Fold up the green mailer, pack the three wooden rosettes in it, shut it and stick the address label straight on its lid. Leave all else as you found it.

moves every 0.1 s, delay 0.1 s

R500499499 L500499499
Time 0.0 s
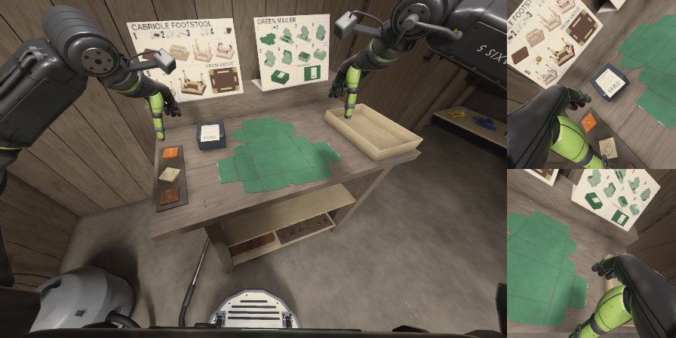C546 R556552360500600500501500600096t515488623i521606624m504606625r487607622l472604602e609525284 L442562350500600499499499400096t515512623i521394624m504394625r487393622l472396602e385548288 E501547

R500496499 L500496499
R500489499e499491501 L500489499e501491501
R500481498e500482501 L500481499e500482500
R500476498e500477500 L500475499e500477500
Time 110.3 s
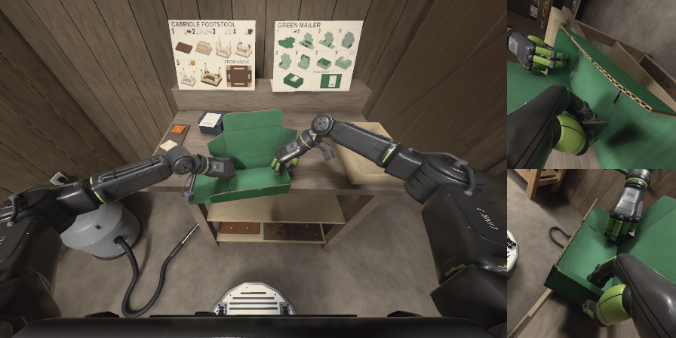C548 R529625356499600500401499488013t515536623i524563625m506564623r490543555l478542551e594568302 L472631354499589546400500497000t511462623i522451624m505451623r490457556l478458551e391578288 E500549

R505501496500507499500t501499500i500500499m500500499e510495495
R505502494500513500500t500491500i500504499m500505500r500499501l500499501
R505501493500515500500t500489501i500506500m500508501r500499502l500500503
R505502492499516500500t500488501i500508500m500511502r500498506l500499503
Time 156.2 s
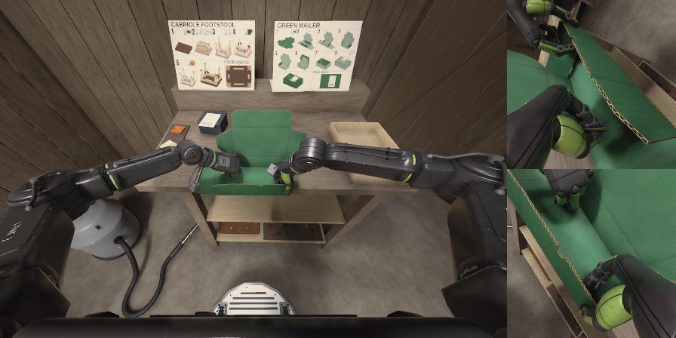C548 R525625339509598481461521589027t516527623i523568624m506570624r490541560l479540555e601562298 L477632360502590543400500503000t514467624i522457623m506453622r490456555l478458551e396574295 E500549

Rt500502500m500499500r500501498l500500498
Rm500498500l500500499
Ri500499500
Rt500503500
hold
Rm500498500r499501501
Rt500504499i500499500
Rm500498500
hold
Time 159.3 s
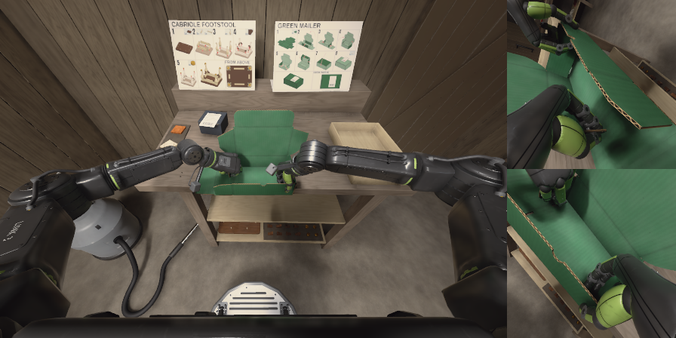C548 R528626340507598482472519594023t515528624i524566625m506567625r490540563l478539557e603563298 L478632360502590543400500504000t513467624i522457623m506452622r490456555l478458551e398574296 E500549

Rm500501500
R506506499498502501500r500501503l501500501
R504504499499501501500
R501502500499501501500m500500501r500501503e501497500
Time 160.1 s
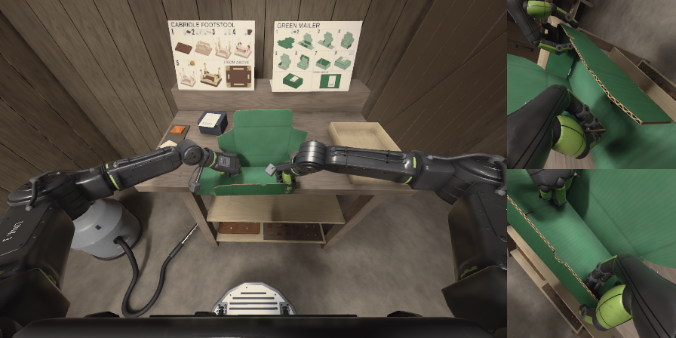C548 R527626340507598482472519594026t515527624i524567625m506568626r490540568l479539560e602562298 L477632360501590543400500504000t513467624i522457623m506453622r490456555l478458551e396574295 E500549

Rr500500499
R500500500500500499500t500499500i500501500
R499500500502498494500m500501499
R498500500505496489500r500500499
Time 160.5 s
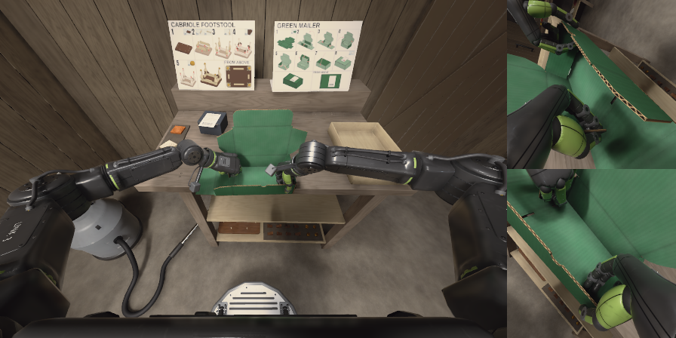C548 R527626340509598483471519594027t515526624i524568625m506568626r490540567l479539560e601562299 L477632360502590543400500504000t513467624i522457623m506453622r490456555l478458551e396574295 E500549

R498500500506495486500
R498500500507495486500r500500499
R498500500507495486500
R498501500506495486500m500501501
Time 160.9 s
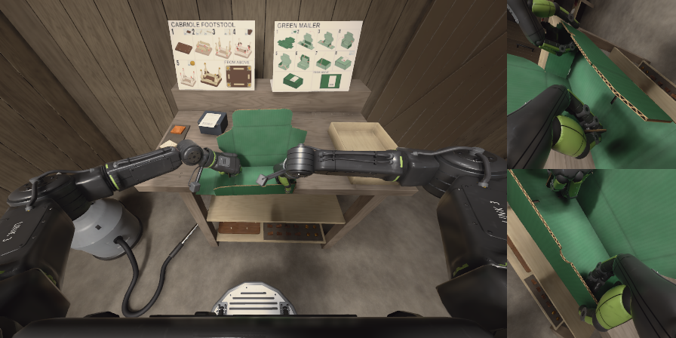C548 R527626340529596494468515593028t515526624i524568625m506568625r490540567l479539560e594561304 L478632360502590543400500504000t513467624i522457623m506453622r490456555l478458551e397574295 E500549

R498501500506495486500
R499500500506496487500
R500500500504497492500
R500500500m499500500
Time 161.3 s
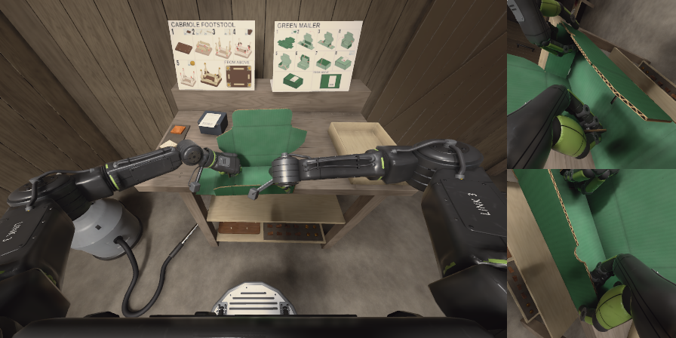C548 R527626340547588505464514592028t515526624i524568625m507569626r490540566l479539560e587560307 L478632360502590543400501504000t513467624i522457623m506452622r490456555l478458551e397574295 E500549

R500500500500500499500m499499500
hold
Rt500504499i500498499m500497499r500500499l500500499
Rt500505500i500497500r500500497l500500497
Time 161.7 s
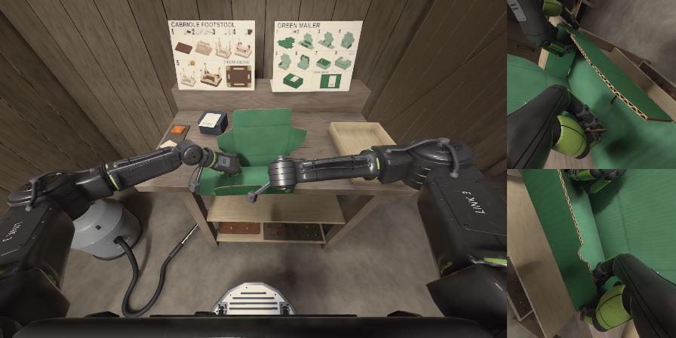C548 R527626340548587506464514592028t515526624i524568625m506569626r490540566l479539560e587560307 L478632360502590543400501504000t513467624i522457623m506453622r490456555l478458551e397574295 E500549

R500500501m500497499
Rt500504499r500500497l501500497
Rt500505499i500498500m500497500r500500497
Rm500496500r500500497l500501498
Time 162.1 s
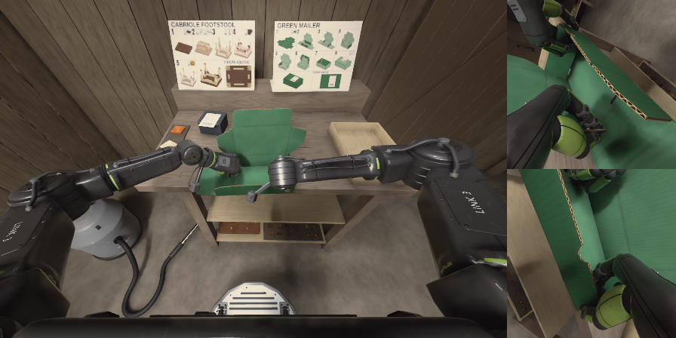C548 R527626341548587506464514592024t515528624i524565625m506567625r490540563l479539556e587560308 L477632360502590543400501504000t513467624i522457623m506453622r490456555l478458551e397574295 E500549

Rt500505499l500501498
Rt500505499i500498499r500501498
hold
Rt500503500i500499500
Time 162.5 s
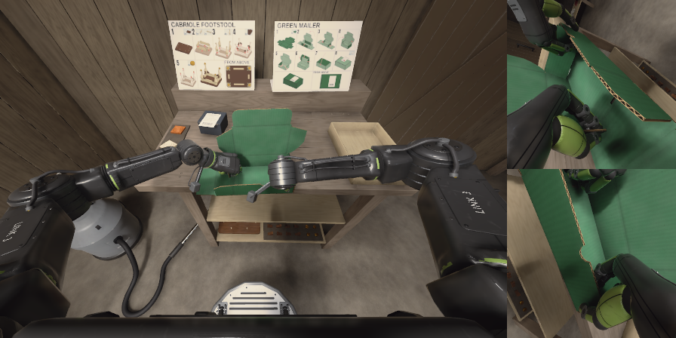C548 R527626341548587506464514592020t515529624i524563625m506564625r490541560l479540554e587560307 L477632360502590543400501504000t513467624i522457623m506453622r490456555l478458551e397574295 E500549

hold
Rr500501500l500500501
Rr500500501
Rt500502500r500500502l500500502
R500500501t500501500i500501500
Rr500500502l501499502
hold
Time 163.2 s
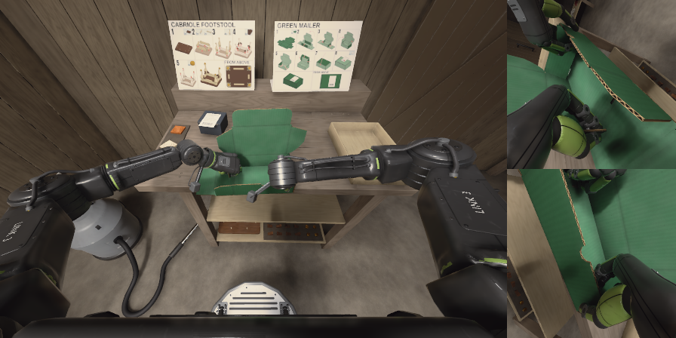C548 R527626341548587506464514592020t515529625i524563625m506564625r490541562l478540556e587560308 L477632360502590543400500504000t513467624i522457623m506453622r490456555l478458551e397574295 E500549

Rr500500502
Rl500500501
Rt500501499
R501501500l500500501
R503502501500501500500t500501500
R505502501500502500500m500501500e503499499
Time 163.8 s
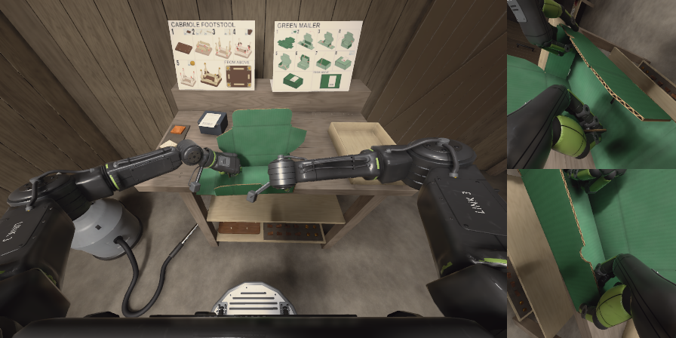C548 R527626341548587506464514592020t515529624i524563625m506564625r490541564l479539558e587560307 L477632360502590543400500504000t513467624i522457623m506453622r490456555l478458551e397574295 E500549

R505502500500502500500r500499501e503498499
R505501500500502500500e502499499
R505501500500502500500
R505501500500502500500
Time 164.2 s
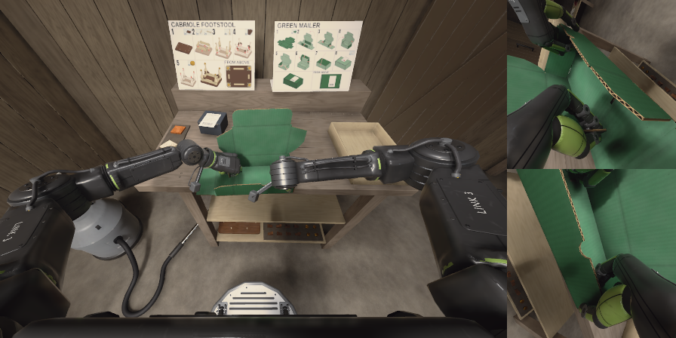C548 R529627341548587504467514593020t515529625i524563625m506565625r491540565l479539558e588560307 L478632360502590543400500504000t513467624i522457623m506453622r490456555l478458551e397574295 E500549

R505501501500502500500m500499500
R505500501500502500500
R506500500500502500500
R505500500
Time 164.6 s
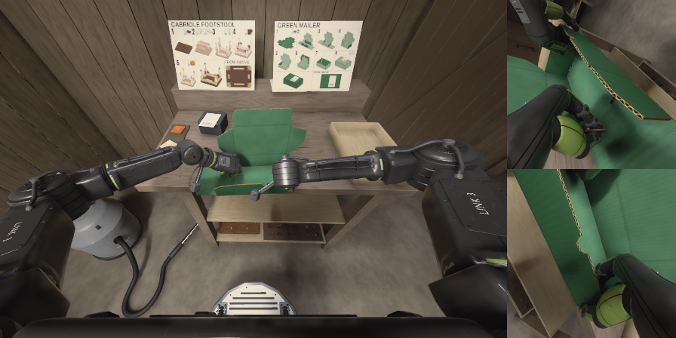C548 R531627341548588503469514594020t515529625i524563625m507565625r491540565l479539558e589560306 L478632360502590543400500504000t513467624i522457623m506453622r490456555l478458551e397574295 E500549

R504501500t500499500i500502500m499500500
Rt500498500r500500501l500500502
hold
Rl500500501
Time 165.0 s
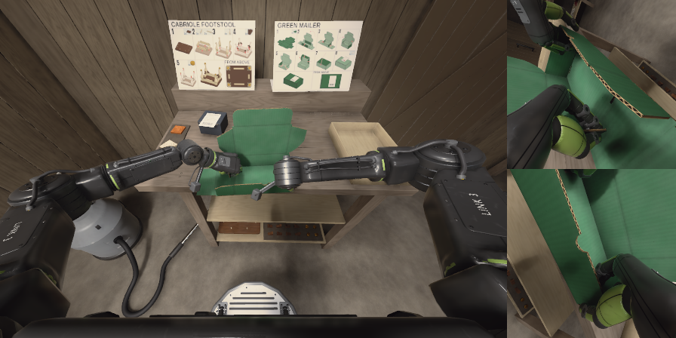C548 R532627341548588503469513594024t515528625i524565625m507568625r491540566l479539560e590560306 L478632360502590543400500504000t513467624i522457623m506453622r490456555l478458551e397574295 E500549

Rm499498500
Rm499497500
hold
R503502500
R503504500m499496499
R503505499
R502504499
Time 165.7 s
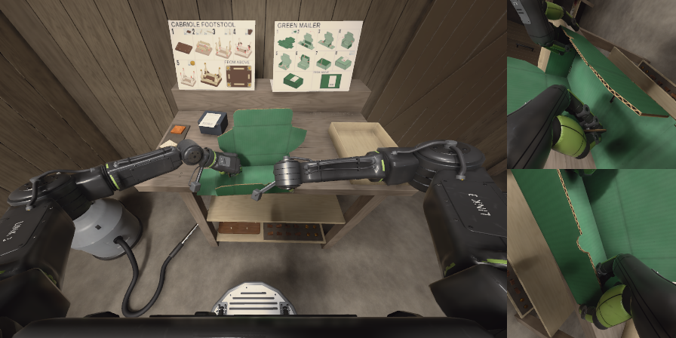C548 R532628341548588503469513594024t515528624i524565625m506567625r491540566l479539560e590561306 L478632360501590543400500504000t513467624i522457623m506453622r490456555l478458551e397574295 E500549

Rm499496500
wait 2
R502501499t500493500i500507501m500504500
R501500500i500507500m500506499
R500499500t500495500m500507499
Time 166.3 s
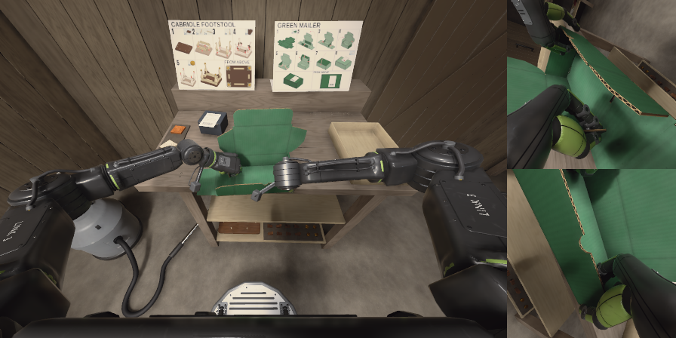C548 R532628341548588503469513594029t515524625i524569626m506567625r491540566l479539560e589561306 L478632360501590543400500504000t513467624i522457623m506453622r490456555l478458551e397574295 E500549

R498498501t500497500i500503500m500507500
R495497500t500498500i500503500m500507501
R493496499i500502500
R493496499
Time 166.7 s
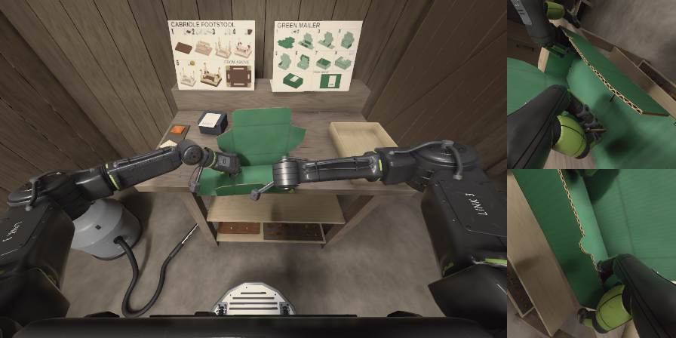C548 R530628341548588503470514594040t515520625i524574625m506575625r491540566l479539560e588561307 L477632360502590543400500504000t513467624i522457623m506453622r490456555l478458551e397574295 E500549

R493497499
R492497499
R493497499
R496498499m500499500
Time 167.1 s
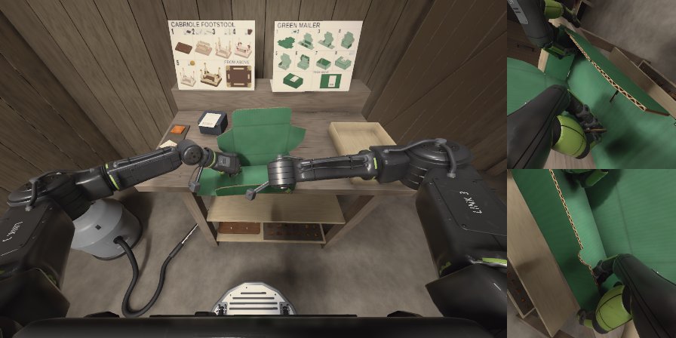C548 R527626341548588503470514594041t515520625i524574625m506577625r491540566l479539560e585561308 L477632360502590543400501503000t513467624i522457623m506453622r490456555l478458551e397574295 E500549

hold
hold
Rm500498501
hold
Rm500498500
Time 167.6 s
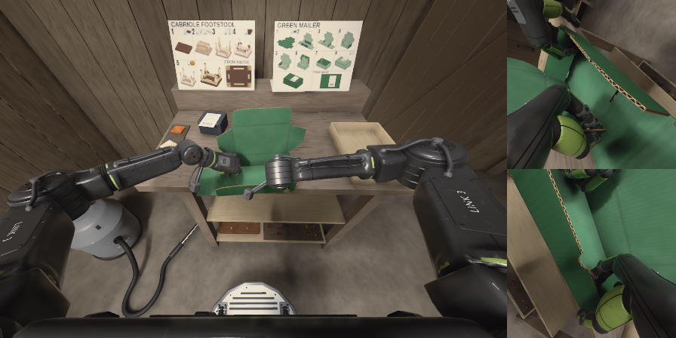C548 R527626341548588503470514594041t515520625i524574625m506576626r491540566l479539560e585561308 L477632360502590543400501504000t513467624i522457623m506453622r490456555l478458551e397574295 E500549

Rm500498500
Rt500505500i500496500m500493499
R501499502500497500500m500494500
R501500504500494500500t500501500i500499500m500499500
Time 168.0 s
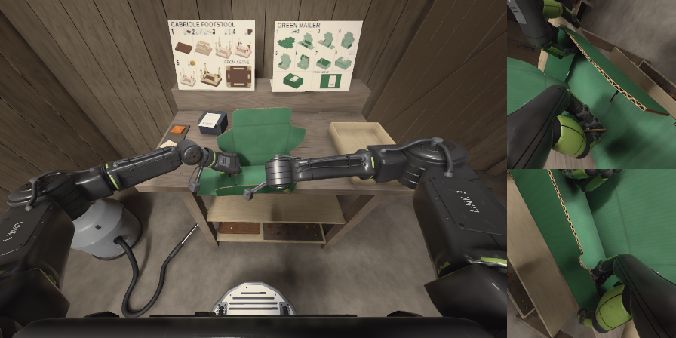C548 R527626341548588504468514594033t515523625i524571625m506571625r491540566l479539560e585560308 L478632360502590543400501504000t513467624i522457623m506453622r490456555l478458551e397574295 E500549

R502500505500493499500t500505499i500498500m500498499l500500499
R502499505500493500500t501509498i499496499m500496498r500500498l500500497
Rt501513497i499493499m500494498r500500497l501500497
Rt501510498i499496499
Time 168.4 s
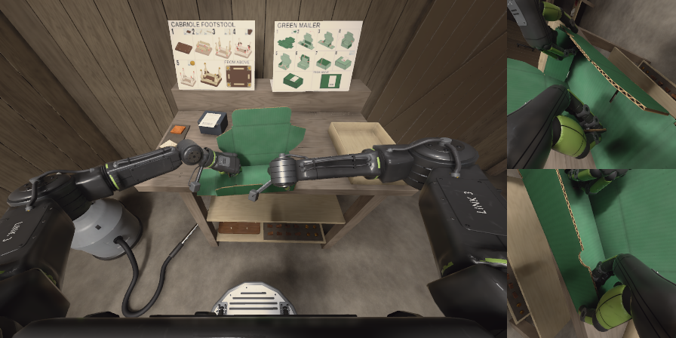C548 R527626343548587508460514590025t515527624i523567624m506567624r491540564l479539557e588560307 L477632360502590543400501503000t513467624i522457623m506453622r490456555l478458551e396574295 E500549

Rt500506499i500499500m500499500r500500497l501501498
R499499501t500506499i500499500m500498500r500500497l500500498
R499499501500500500500t501509498i500498500m500497500l500500498
Rr499500497l500500498
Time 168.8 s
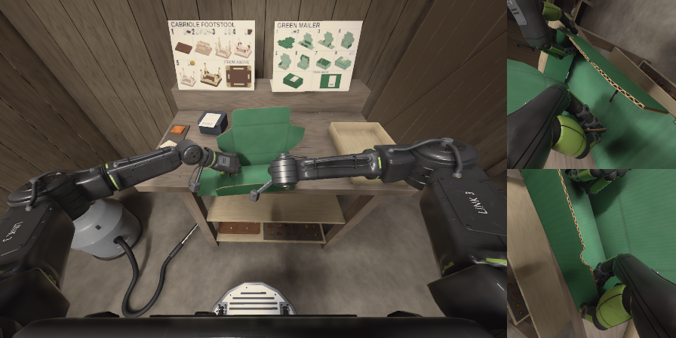C548 R527626343548588508460514590020t515530624i523565624m507565624r491540561l479540555e588560307 L477632360502590543400501503000t513467624i522457623m506453622r490456555l478458551e396574295 E500549

R499500502t501510498i500497500m499496500l500501498
Ri500497500r500501497l500501498
Rt500506499i500498500r500501498l500501498
Rt500503499
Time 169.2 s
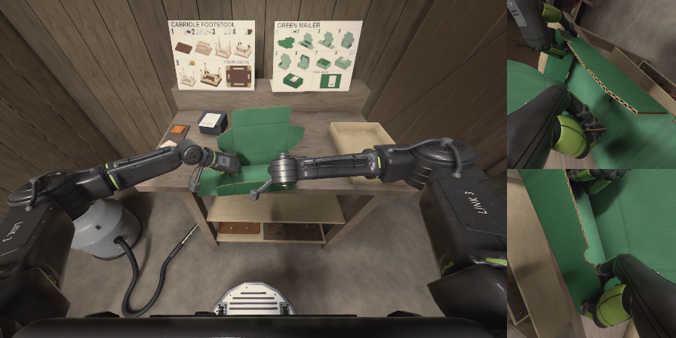C548 R527626344548588508460514590013t515534623i523561624m506561624r490541557l478541552e588560307 L477632360502590543400501503000t513467624i522457623m506453622r490456555l478458551e397574295 E500549

Rt500502500i500501501r500502499
Rt500501500i501502501m500501501r500502500l500500501
Rt500499500r500501502l500500502
Rt500499500r500499503l501499503
Rr500499504l501499503
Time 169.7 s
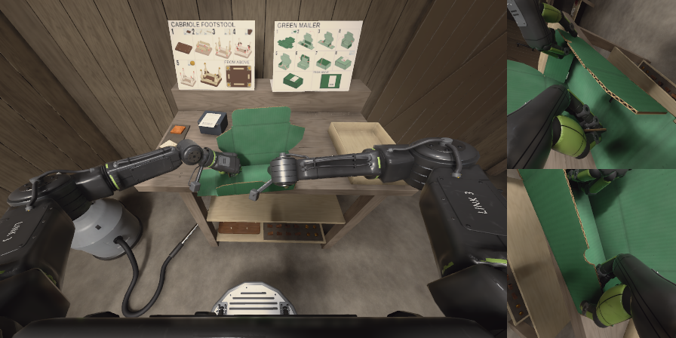C548 R527626344548588508460514590015t515532624i524563625m506561624r490542558l478541553e587560307 L477632360502590543400500503000t513467624i522457623m506453622r490456555l478458551e397574295 E500549

Rl501499503
Rr500500503
Rl500500502
R502500500r500499502e501496500
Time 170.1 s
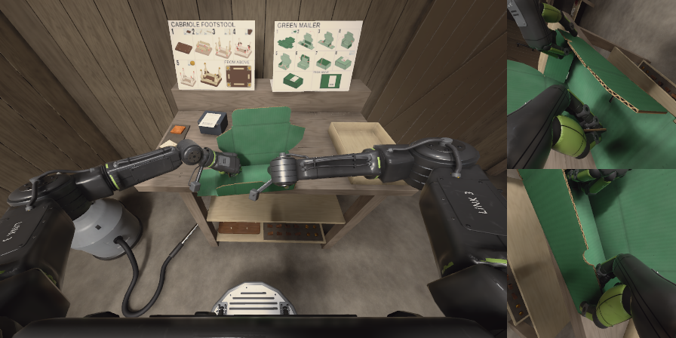C548 R527626344548588508460514590016t515532624i524563625m506562624r490541563l479540557e587560307 L477632360502590543400500503000t513467624i522457623m506453622r490456555l478458551e397574295 E500549

R504501500500501500500
R506501500500502500500
R506502500500502500500l500499501
R506501501500502500500r500500501
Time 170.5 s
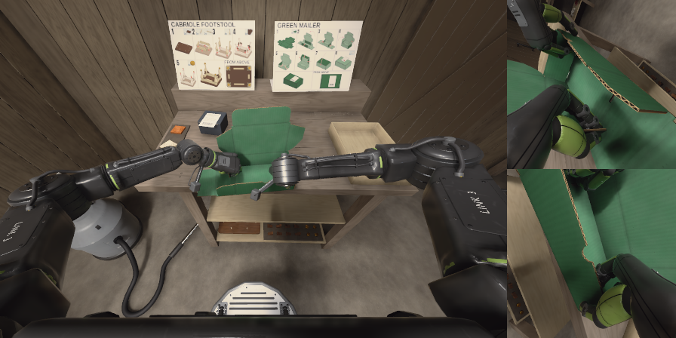C548 R529627344548588507461514591017t516532624i524563625m506563625r490540564l479540558e589559307 L477632360502590543400501503000t513467624i522457623m506453622r490456555l478458551e397574295 E500549

R506501501500502499500
R505500500500502499500
R505500500500502500500
R506500500500502500500
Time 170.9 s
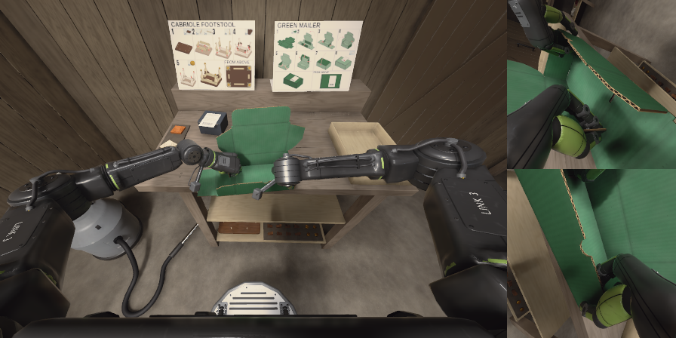C548 R531627344548587506464514592017t516532624i524563625m506563625r490540565l479539558e590559306 L478632360502590543400501503000t513467624i522457623m506453622r490456555l478458551e397574295 E500549

R506500500500502500500
Rt500497500i500502500m500502500
hold
Rt500497501i500502500r500500501l500500501
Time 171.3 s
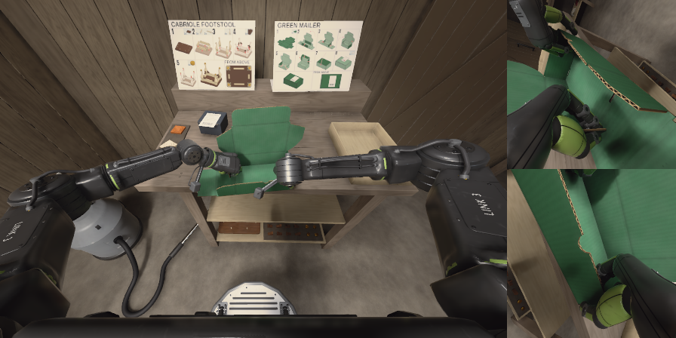C548 R532627344548588505465514593021t515530624i524565625m506565625r490540565l479539558e591559306 L478632360502590543400501503000t513467624i522457623m506453622r490456555l478458551e397574295 E500549

Rm500501500
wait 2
R503500501
R504500501m499500501
hold
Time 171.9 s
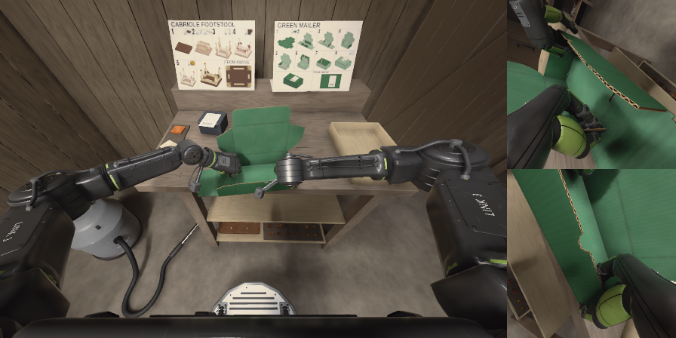C548 R533627344548588505465514593023t515528625i524566625m507567625r490540566l478539559e591559305 L478632360502590543400501503000t513467624i522457623m506453622r490456555l478458551e397574295 E500549

hold
Rm499498500
hold
Rm499497500
hold
R503499500
R503496500m500497499
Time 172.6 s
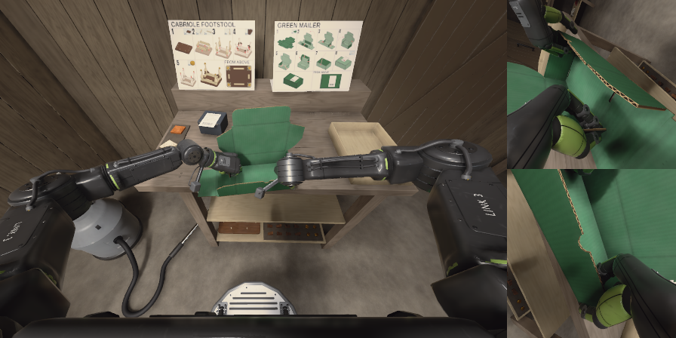C548 R533627344548588505465514593024t515528625i524566625m506567626r490540566l478539559e591559305 L478632360502590543400501503000t513467624i522457623m506453622r490456555l478458551e397574295 E500549

R502493500
R502491500m499496498
R503490500500501501500
R504492500500501507500m499495498
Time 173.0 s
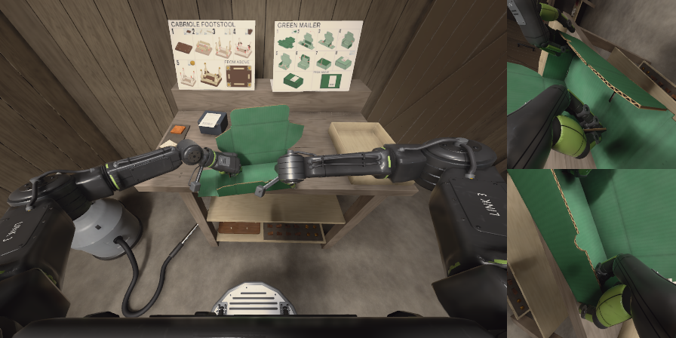C548 R533624344547588505465514593024t515528625i524566625m507568626r490540566l478539559e592558305 L478632360502591542400501503000t513467624i522457623m506453622r490456555l478458551e397574295 E500549

R504495500499502513500m499495498
R505497500499502515500
R505497500499502516500m499495498
R505497500499501517500e524500481
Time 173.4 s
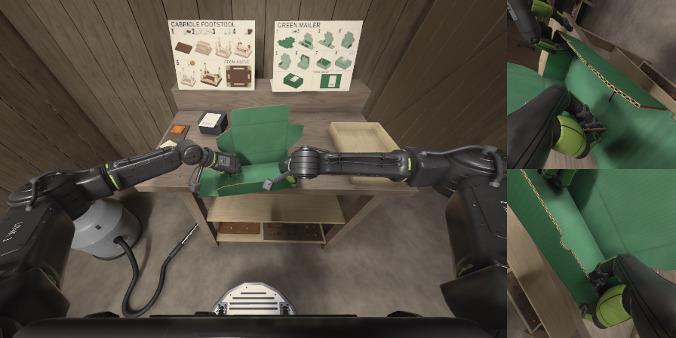C548 R533623344527596502465508593023t515528625i524566625m507567625r490540566l478539559e601559298 L478632360502591542400501503000t513467624i522457623m506453622r490456555l478458551e397574295 E500549

R505497500499501517500m499494498e523502480
R504497500499502517500e521504480
R504498500499502515500
R503498500499501510500
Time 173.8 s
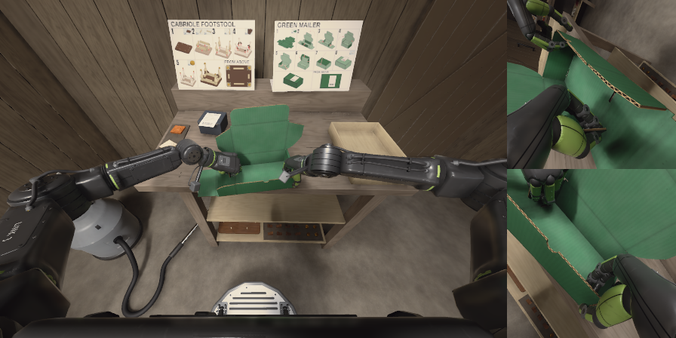C548 R534622344503600500465501594023t515528625i524566625m506566625r490540566l478539559e610560290 L478632360502591542400501503000t513467624i522457623m506453622r490456555l478458551e397574295 E500549

hold
hold
R500500500502501494500
R500500499505501488500
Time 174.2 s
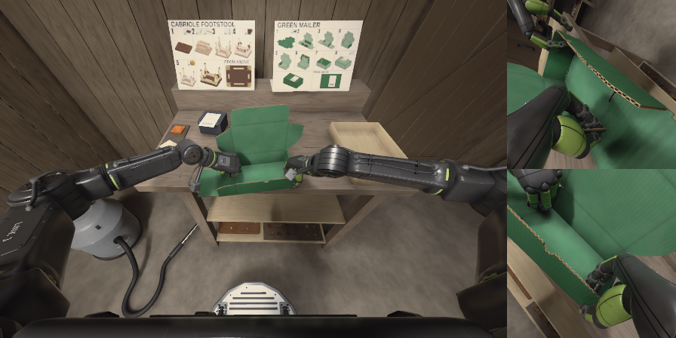C548 R534623344503600501465500594023t515528625i524566625m506566625r490540566l478539559e610560290 L478632360502591542400501503000t513467624i522457623m506453622r490456555l478458551e397574295 E500549

R499500499506500485500
R499501499505501486500m499495498
R501504500503501491500
R502507500
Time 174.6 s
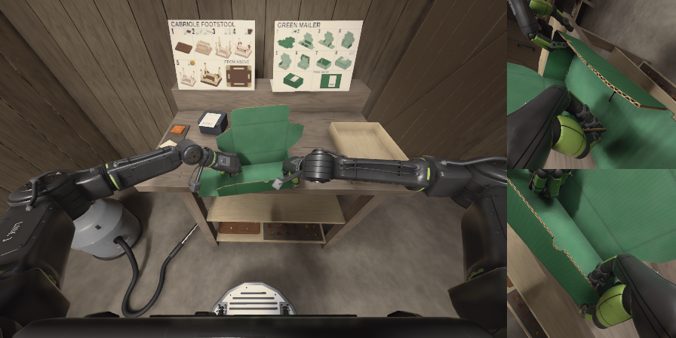C548 R534624344520598508465500594023t515528625i524566625m506566625r490540566l478539559e605561295 L478632360502591542400501503000t513467624i522457623m506453622r490456555l478458551e397574295 E500549

R502510500
R502511499
hold
R502506499m499497500r499500501
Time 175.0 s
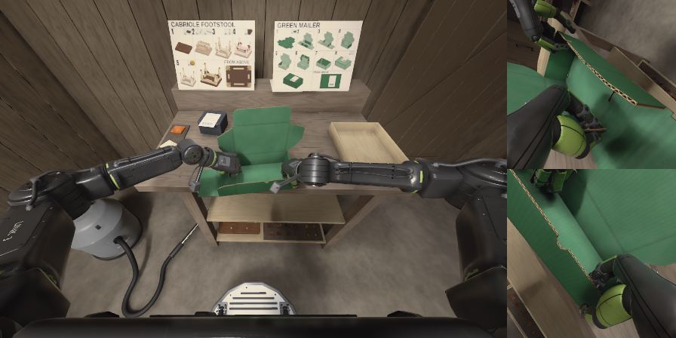C548 R534626345521597509465499594022t515528625i524566625m506564624r491540565l478539559e604562296 L477632360501590543400500504000t513467624i522457623m506453622r490456556l478458551e397574296 E500549

hold
Rm499498500
Rm499498501
Rm499499501
hold
R503507499m499500501r499501501
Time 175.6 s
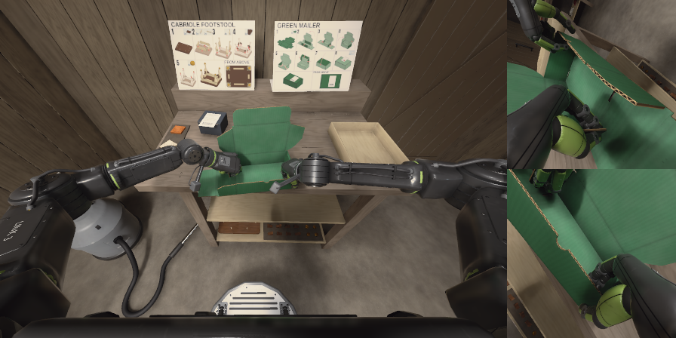C548 R534626345520597509465498594022t515528625i524566625m506564625r490540566l478539559e605563296 L477632360501590543400500504000t513467624i522457623m506453622r490456556l478458551e397574296 E500549

R503508499
R502509499
R502510499m499501501
hold
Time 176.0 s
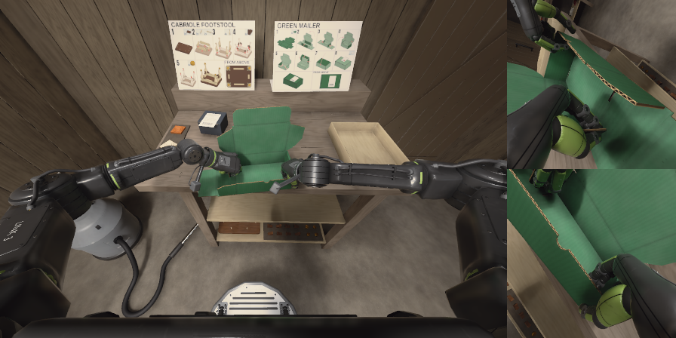C548 R534626345520597510465498594022t515528625i524566625m506564625r490540566l478539559e605563296 L477632360501590543400500504000t513467624i522457623m506453622r490456556l478458551e397574296 E500549

Rm499502501
Rr500500501
Rm499502501
Rm499503501
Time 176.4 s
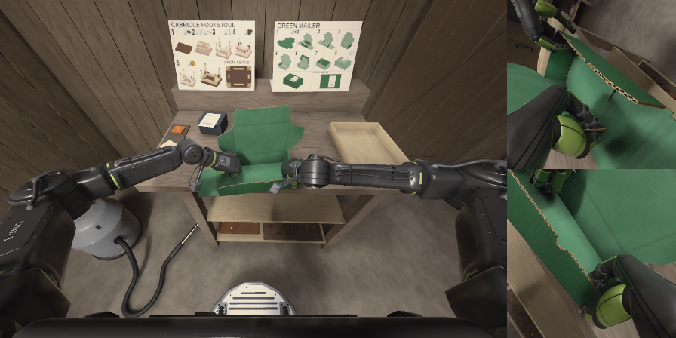C548 R534626345521597510465498594022t515528625i524566625m506564625r490540566l478539559e605563296 L477632360501590543400500504000t513467624i522457623m506453622r490456556l478458551e397574296 E500549

hold
Rt500495499i500505500m499509501
R501508500t500494499i500506500m500510501
R500506500t500495500m500510501
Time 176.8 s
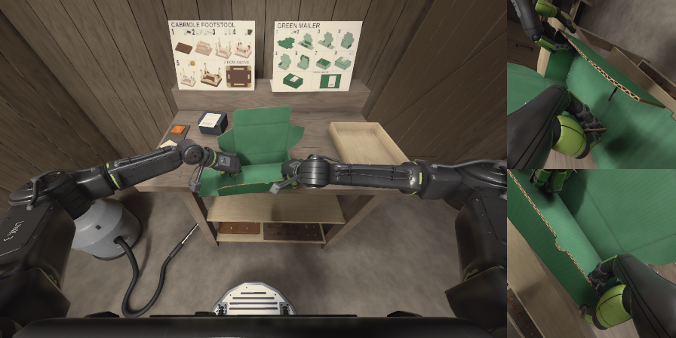C548 R534626345521597510465498594031t515525624i524570625m506571626r490540566l478539559e604563296 L477632360501590543400500504000t513467624i522457623m506453622r490456556l478458551e397574296 E500549

R498504500
R496502500t500496500i500503500m500506500
R495499499t500497500
R493496499t500496500i500504500m500505499e497494504
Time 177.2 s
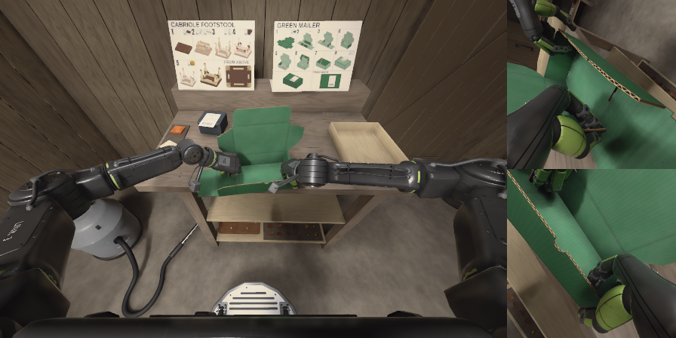C548 R533625344521597508466499594041t515520624i524573625m506578626r490540566l478539559e603563296 L477632360501590543400500504000t513467624i522457623m506453622r490456555l478458551e396574295 E500549

R493493499t500497500
R493492499
R493492499m500500501
R493493499m500498500r500500499
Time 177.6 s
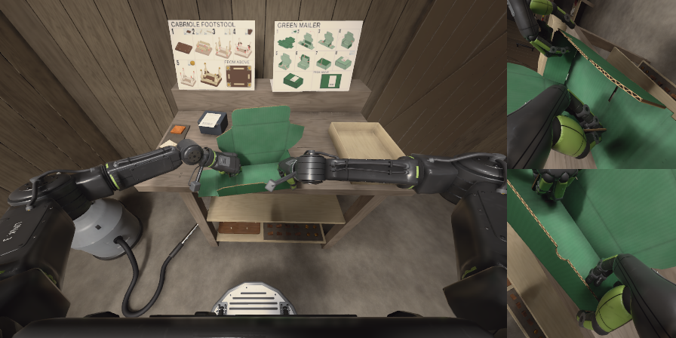C548 R530623344521597508465500594046t515518624i524576625m506581625r490540567l478539559e602561298 L477632360502590543400500503000t513467624i522457623m506453622r490456555l478458551e397574295 E500549

R496495499m500497500
Rm500497500
Rm500497500
Rm500497500
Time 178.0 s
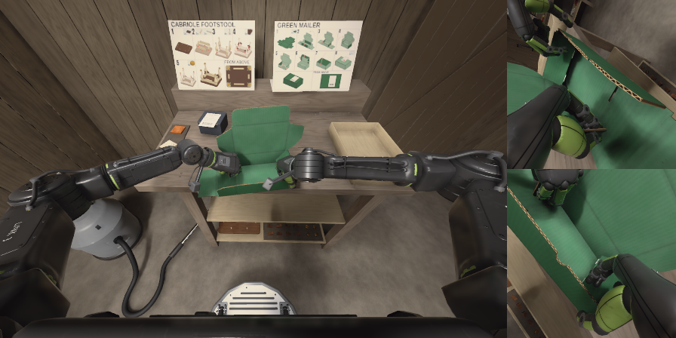C548 R529622344521597508465500594044t515517624i524576625m507577625r490540566l478539559e601560299 L477632360502590543400500503000t513467624i522457623m506453622r490456555l478458551e397574295 E500549

Rm500497500
hold
R500500500500500499500t500505500i500495500m500494500
R499502501500498495500
R498503502499495490500t500501500i499500500m500499500
R497504502499494487500t500505499i500498500m499497499r500500499l501500499
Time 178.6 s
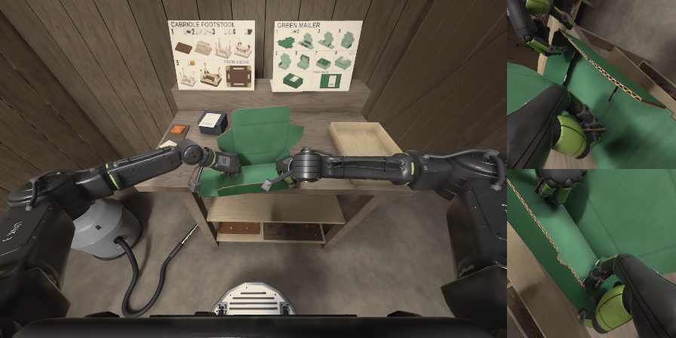C548 R529622344528596508462503592036t515521624i524572625m507573625r490540566l478539559e598560301 L477632360502590543400500503000t513467624i522457623m506453622r490456555l478458551e396574295 E500549

R497504502499494487500t501510498i500496499m499496498r500500497l501501498
R498504502499494487500t501513498i500493499m500494499l501501497
R499505501499494488500t500506500i500497500m500497500r500500497
R499504502500496492500t500503500r500500497l500500498
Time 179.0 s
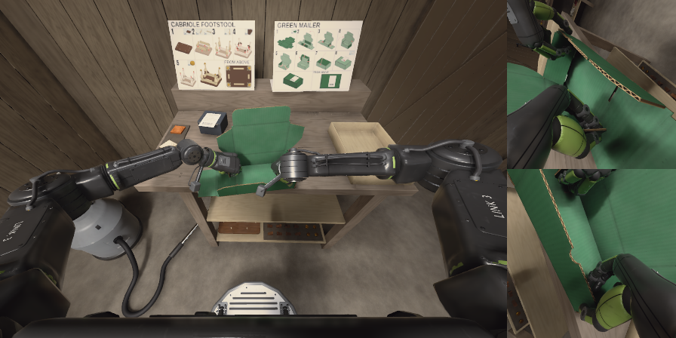C548 R529624345545589510455513588024t516529623i523567625m506568624r490540563l479540556e592558305 L477632360502590543400500503000t513467624i522457623m506453622r490456555l478458551e397574295 E500549

R499503502500499497500t500503499i500499500m500499500r500500497l500500498
R500503503t500505499m500499500r500500497l500500498
R500503503t500506498i499498499m500498499r500500497l500501498
R500503503l500501498
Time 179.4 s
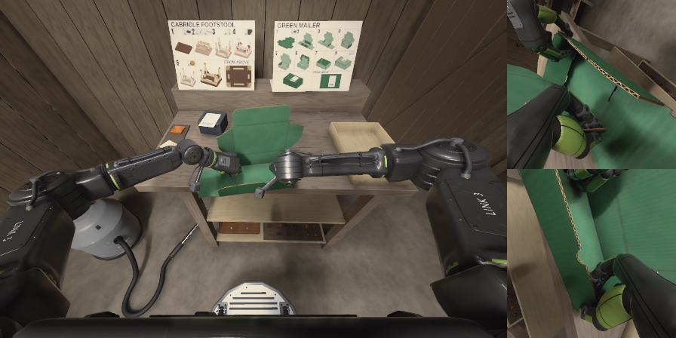C548 R529625346548587511454514588022t516529623i523566624m506567624r490540559l479540554e590559306 L477632360501590543400500503000t513467624i522457623m506454622r490456555l478458551e397574295 E500549

R499503502t500509498i500496500m500496500r500501498l500501498
Rr500501498l500501498
Ri500497500
Rt501508498i500497499m500496499r500501499
